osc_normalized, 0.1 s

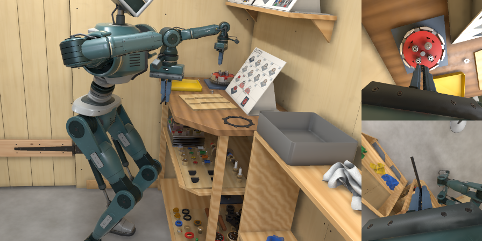R 382 -356 1027, 0 0 -100, -99 -13 0, 4. L 380 653 984, 0 -1 -100, -5 -100 1, 8. Base. Camera 758 -1472 1388, -25 90 -35, 95 30 7

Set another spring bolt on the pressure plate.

[0.000, 0.000, 0.000, 0.000, 0.000, 0.000, 0.99, 0.004, 0.018, -0.033, -0.004, 0.000, 0.062, 1.00, 0.000, 0.000, 0.000]
